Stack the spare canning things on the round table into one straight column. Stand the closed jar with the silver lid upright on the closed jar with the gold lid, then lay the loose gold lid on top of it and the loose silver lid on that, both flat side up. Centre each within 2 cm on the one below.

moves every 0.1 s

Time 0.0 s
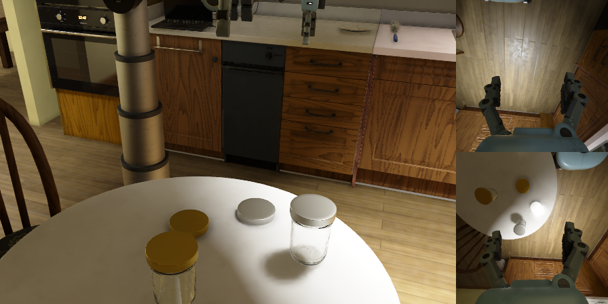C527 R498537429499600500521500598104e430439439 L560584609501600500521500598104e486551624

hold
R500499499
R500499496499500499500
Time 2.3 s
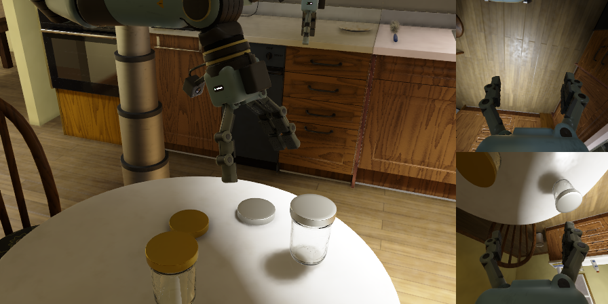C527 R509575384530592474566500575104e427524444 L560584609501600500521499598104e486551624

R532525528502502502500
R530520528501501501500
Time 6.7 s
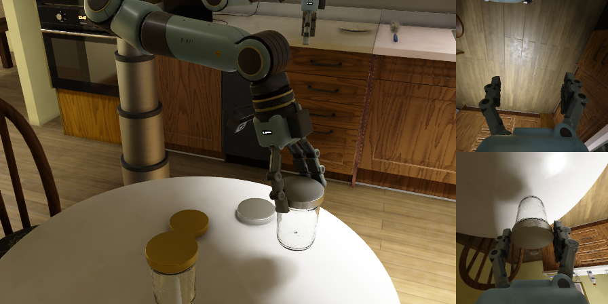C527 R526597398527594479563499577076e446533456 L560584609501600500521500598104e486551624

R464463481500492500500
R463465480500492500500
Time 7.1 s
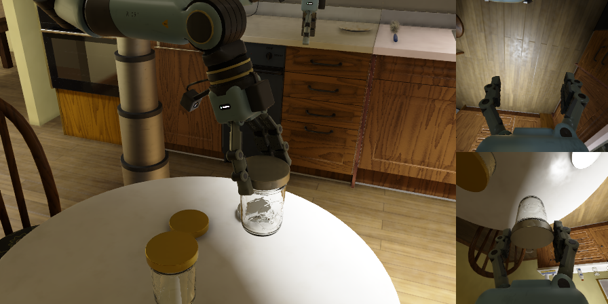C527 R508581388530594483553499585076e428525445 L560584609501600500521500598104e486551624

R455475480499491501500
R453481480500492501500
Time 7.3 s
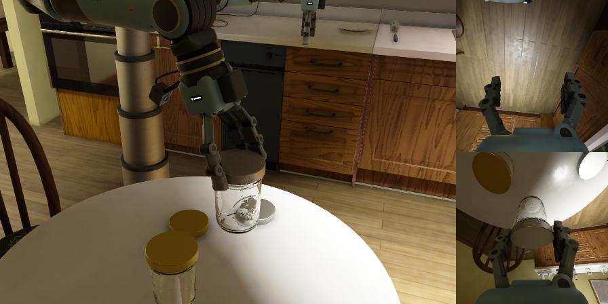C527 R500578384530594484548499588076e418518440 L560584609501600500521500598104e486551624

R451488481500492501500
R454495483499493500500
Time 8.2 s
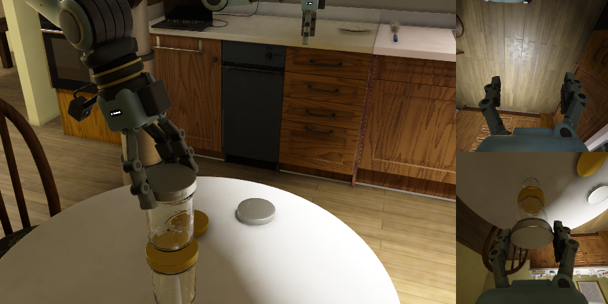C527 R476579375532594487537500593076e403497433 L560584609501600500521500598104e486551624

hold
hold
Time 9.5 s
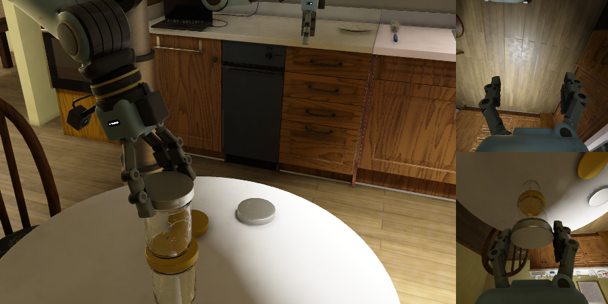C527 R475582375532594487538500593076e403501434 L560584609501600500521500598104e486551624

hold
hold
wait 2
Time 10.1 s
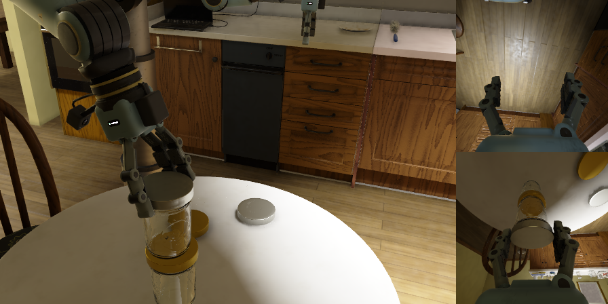C527 R475582375532594487537500593076e403501434 L560584609501600500521500598104e486551624

hold
hold
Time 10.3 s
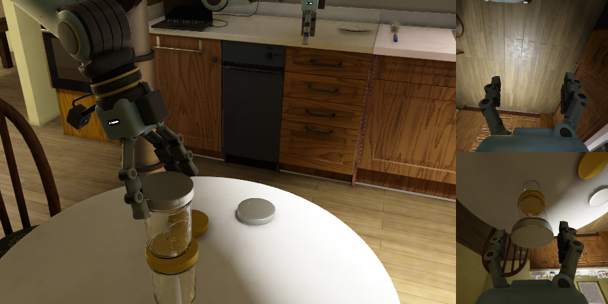C527 R475582375532594487537500593091e403501434 L560584609501600500521500598104e486551624

hold
hold
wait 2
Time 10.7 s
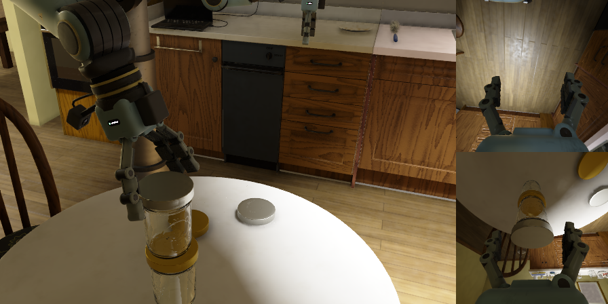C527 R475582375532594487537500593104e403501434 L560584609501600500521500598104e486551624

R501490504500500503500
R503480510500500507500
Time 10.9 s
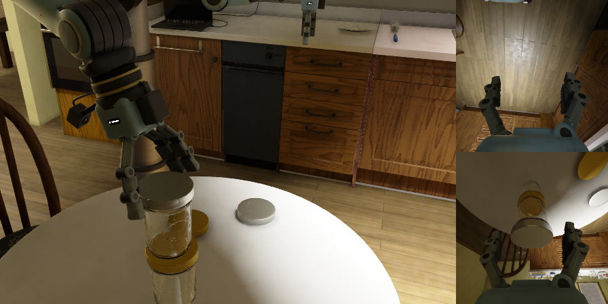C527 R475582375531594487538500593104e403499433 L560584609501600500521500598104e486551624

R507475523500500511500
R509477537502500513500
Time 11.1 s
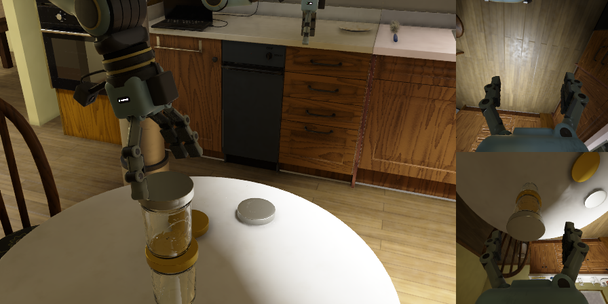C527 R476576378525596487538503593104e403493432 L560584609501600500521500598104e486551624

R508484547503500513500
R505495551504500511500
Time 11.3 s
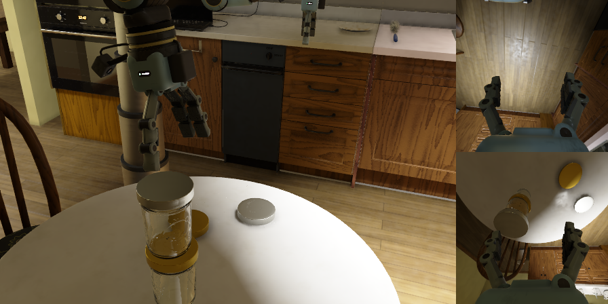C527 R479572387516598488537506593104e404490431 L560584609501600500521500598104e486551624

R502508551505500509500
R500519548505501507500
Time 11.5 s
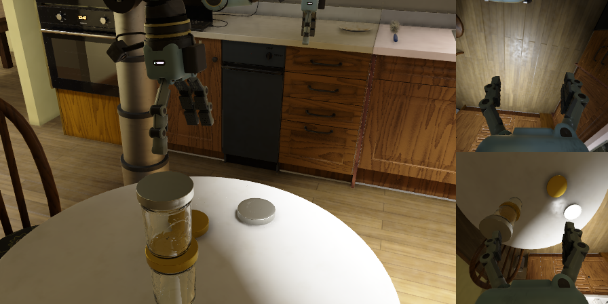C527 R479572400506599491537506593104e404494432 L560584609501600500521500598104e486551624

R498531542505501505500
R496539535505500503500
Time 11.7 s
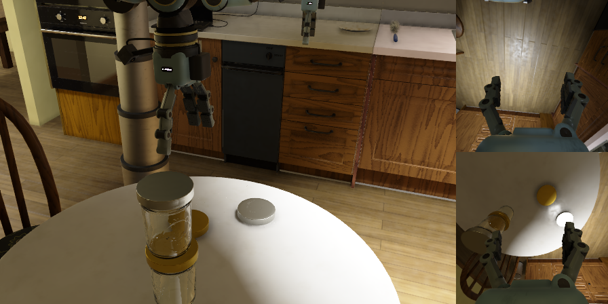C527 R479577408503600493537506593104e403504435 L560584609501600500521500598104e486551624

R496544528504500502500
R497547522503500502500
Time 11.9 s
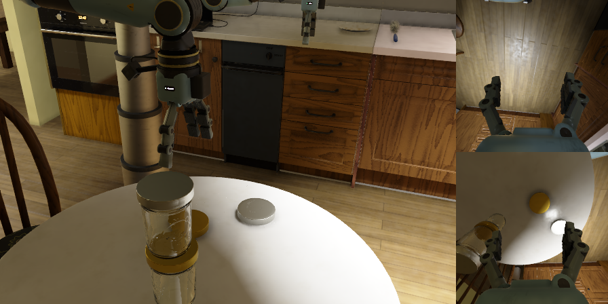C527 R478588416500600497537503593104e403514439 L560584609501600500521500598104e486551624

R498549516502500501500
R498550512502500500500
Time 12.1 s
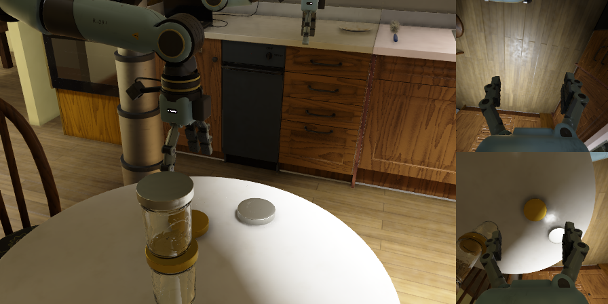C527 R477599420499600499537501593104e404525445 L560584609501600500521500598104e486551624

R498548508
R498543505
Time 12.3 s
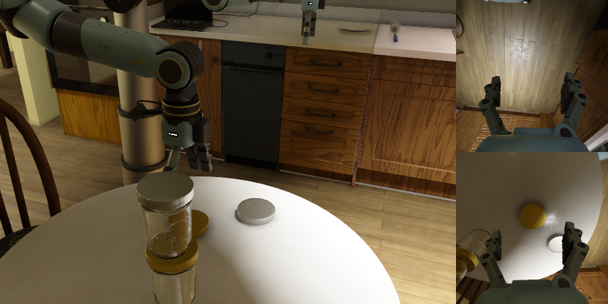C527 R477607421499600500537500593104e406532451 L560584609501600500521500598104e486551624

R499532502500500499500
R500520500
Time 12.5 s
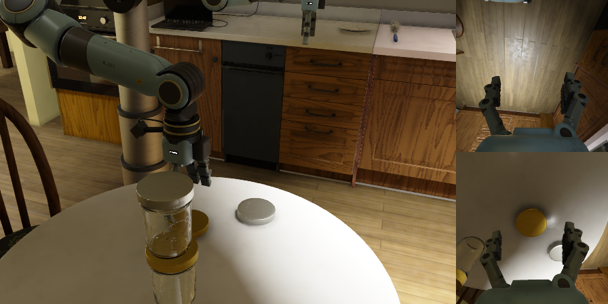C527 R477618423500600501537499593104e408537454 L560584609501600500521500598104e486551624

R500509499
hold
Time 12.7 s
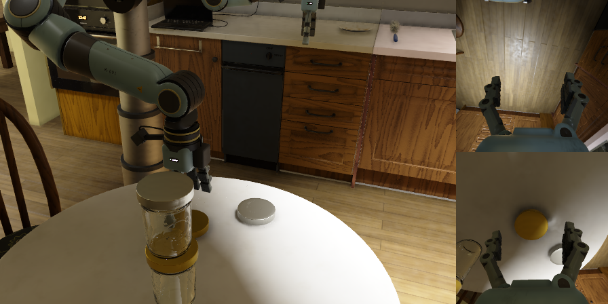C527 R477620422500600501537499593104e409538455 L560584609501600500521500598104e486551624

hold
R500506499
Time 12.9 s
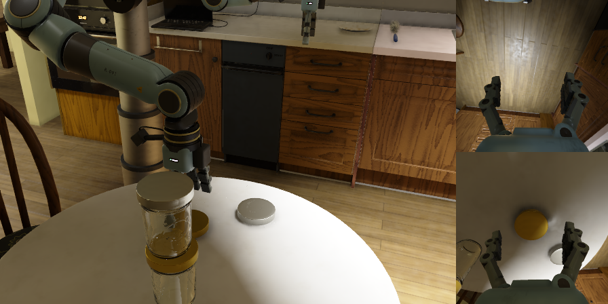C527 R477620422500600501537500593104e409538455 L560584609501600500521500598104e486551624

R500512498499500499500
R500515498
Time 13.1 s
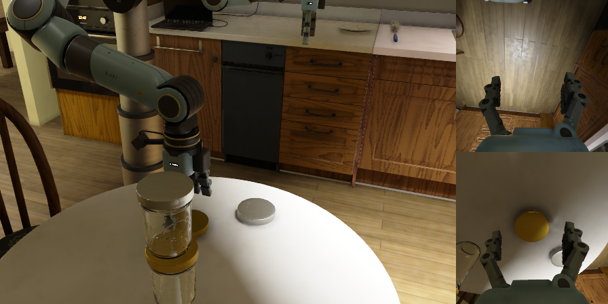C527 R477623422500600500537500593104e410539457 L560584609501600500521500598104e486551624

R500515499
R500512500
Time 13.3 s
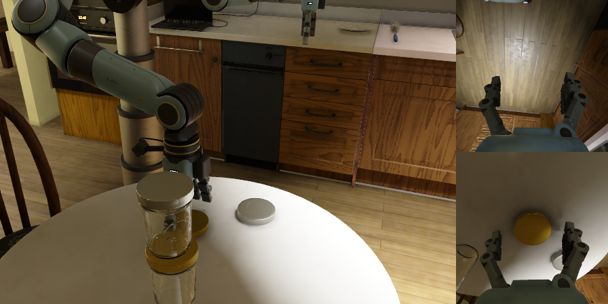C527 R477626422501600500537500593104e412541458 L560584609501600500521500598104e486551624

R500508500
hold
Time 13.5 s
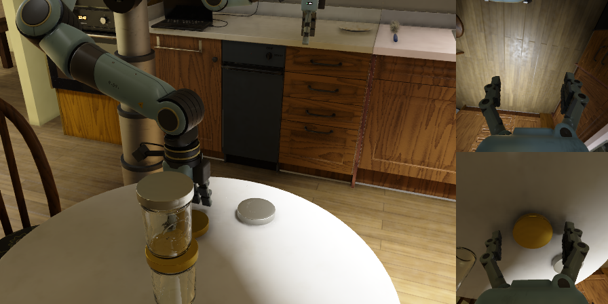C527 R477628422501600500537500593104e413542459 L560584609501600500521500598104e486551624

hold
hold
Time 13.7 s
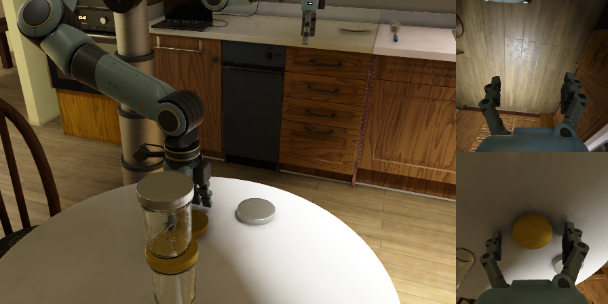C527 R477629422501600500537500593104e413542459 L560584609501600500521500598104e486551624

R500500500
hold
R500500500500501500465
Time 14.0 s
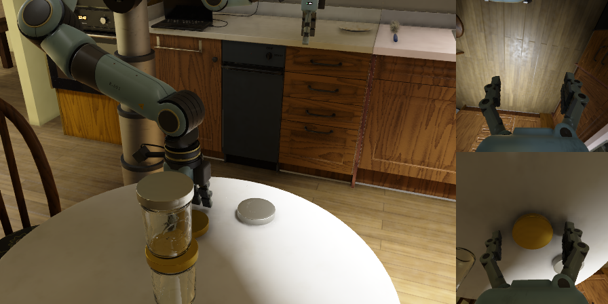C527 R477629422501600500537500593104e413542459 L560584609501600500521500598104e486551624

hold
hold
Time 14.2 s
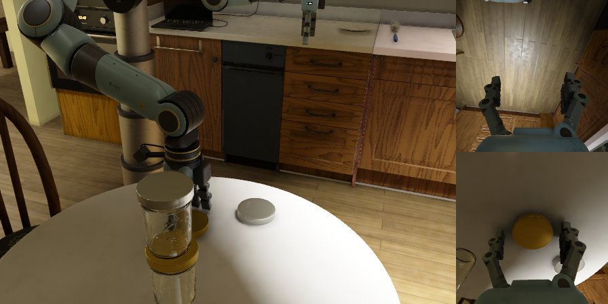C527 R477629422501600500538500593097e413542459 L560584609501600500521500598104e486551624

hold
hold
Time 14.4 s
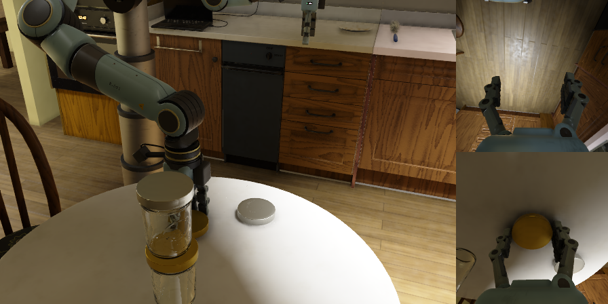C527 R477629422501600500538500593074e413542459 L560584609501600500521500598104e486551624

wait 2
R500499500500500500494
hold
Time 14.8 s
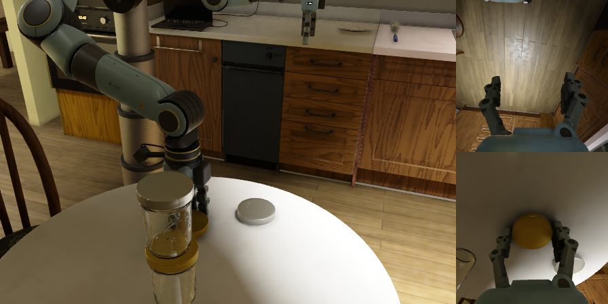C527 R477629422501600500538500593074e413542459 L560584609501600500521500598104e486551624

hold
hold
hold
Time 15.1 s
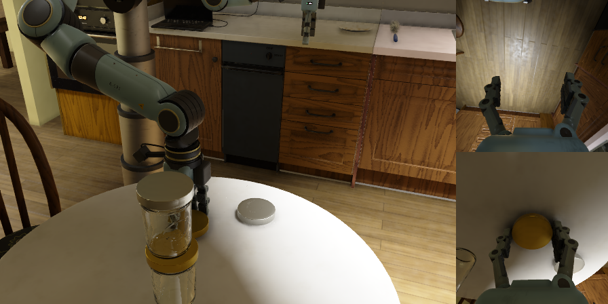C527 R477629422501600500538500593074e413542459 L560584609501600500521500598104e486551624

R499488500500499501500
R499475499
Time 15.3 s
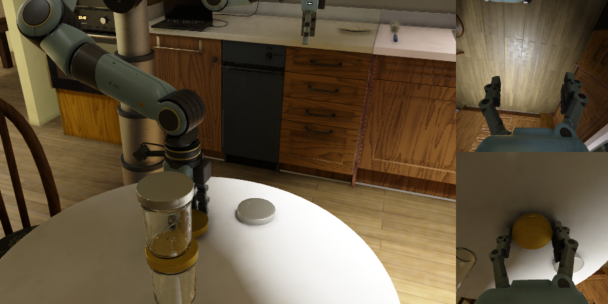C527 R477628422500600500538500593074e412541458 L560584609501600500521500598104e486551624

R501461495501499502500
R502452491
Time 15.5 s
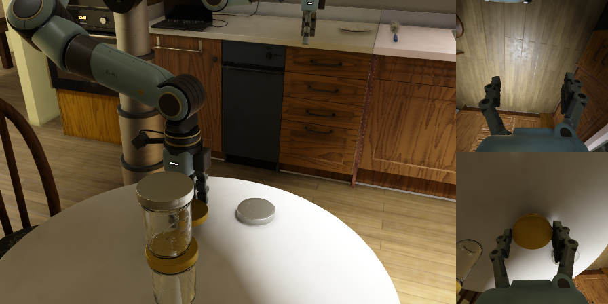C527 R477619421499600500537501593074e410538455 L560584609501600500521500598104e486551624

R503447488501500502500
R503447486501500503500
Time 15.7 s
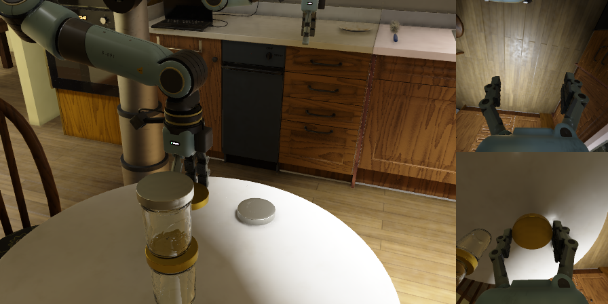C527 R478608418498600500537501593074e408531449 L560584609501600500521500598104e486551624

R504447484
R505448482500500501500
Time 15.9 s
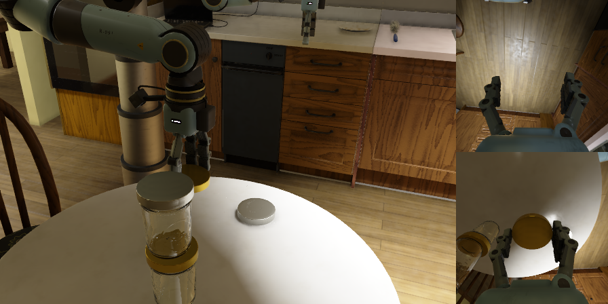C527 R479596415496600500537501593074e409525444 L560584609501600500521500598104e486551624

R503449480500500501500
R502451477500500501500
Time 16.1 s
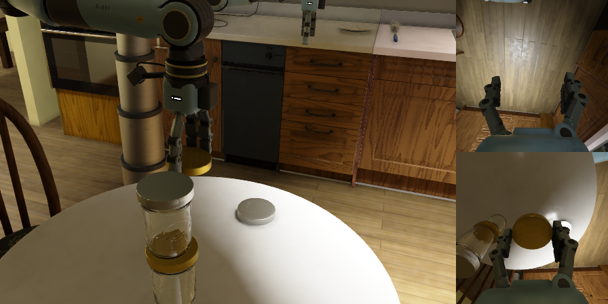C527 R480585410496600500537501593074e409518440 L560584609501600500521500598104e486551624

R500456469
R497463462499500500500
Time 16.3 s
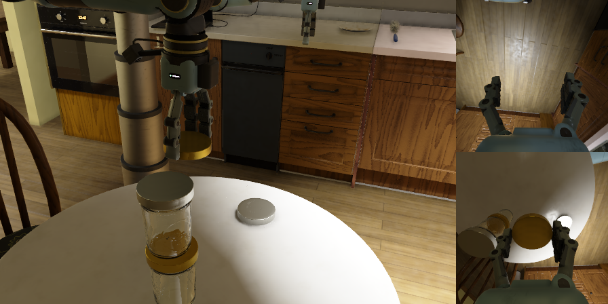C527 R480578406495600500537502593074e411512437 L560584609501600500521500598104e486551624

R494476454499500499500
R491489449499501498500
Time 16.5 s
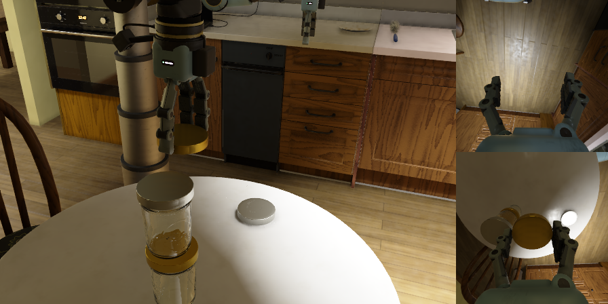C527 R479569394496600500537501593074e414510436 L560584609501600500521500598104e486551624

R491501452499501498500
R492507458498500498500
